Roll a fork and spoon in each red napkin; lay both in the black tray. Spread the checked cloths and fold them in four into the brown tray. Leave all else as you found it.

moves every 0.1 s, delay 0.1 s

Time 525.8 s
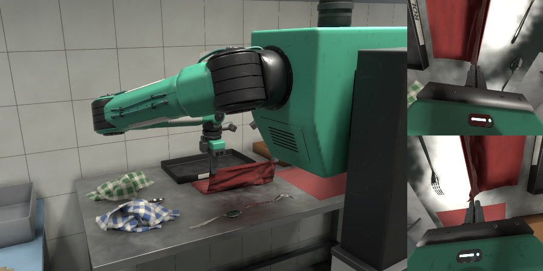C516 R568621567499600500459500591002e656541579 L507622539500600501541500409002e438552478

R513526480 L509526478
R513526480 L509526478
R513526479 L509526478
R512525480 L509526478
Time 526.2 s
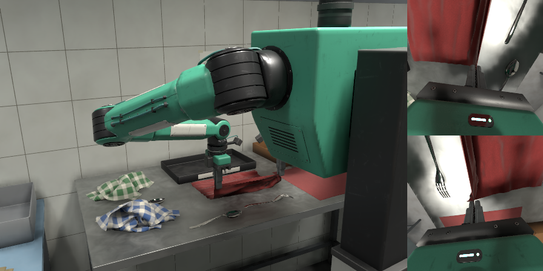C516 R572632559499600500459500591002e658547578 L511632531500600501541500409002e438559475

R512525480 L508525479
R510521483 L506521482
R508515488 L504515486e501506497
R505509493 L502509492e500502499
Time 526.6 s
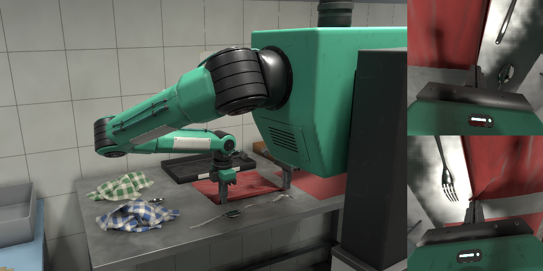C516 R576641551499600500459500591002e659553576 L515642523500600501541500409002e440565472

hold
hold
hold
R503501500500500499518 L499501498500499500518
hold
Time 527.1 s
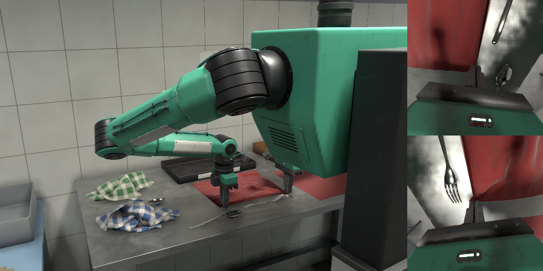C516 R577643549499600500459500591002e659555575 L515644521500600501541500409002e440566472

hold
R500501499
hold
hold
